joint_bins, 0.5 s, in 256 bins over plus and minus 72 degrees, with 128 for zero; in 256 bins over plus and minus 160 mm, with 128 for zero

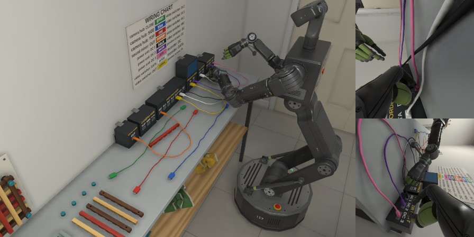R joints 25 26 9 93 69 -80 -109, 576 -294 949, 79 4 -61, -4 100 1, 10, tips 15 29 124, 15 64 125, 6 44 74, -10 40 66, -21 39 60. L joints 52 2 -68 63 31 -25 -49, 624 -137 851, 83 -7 -56, 7 100 -1, 0, tips 14 -38 124, 16 -58 126, 6 -44 69, -9 -40 61, -20 -39 55. Torso joints 431. Base. Camera -129 1506 1911, 41 -67 -62, -86 -51 -1

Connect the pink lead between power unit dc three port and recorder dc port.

128 128 128 128 128 128 128 24 128 128 128 128 128 128 128 128 128 128 128 128 128 128 128 129 131 133 146 122 110 136 1 127 138 133 126 118 133 128 128 125 127 128 126 128 128 126 128 128 128 128
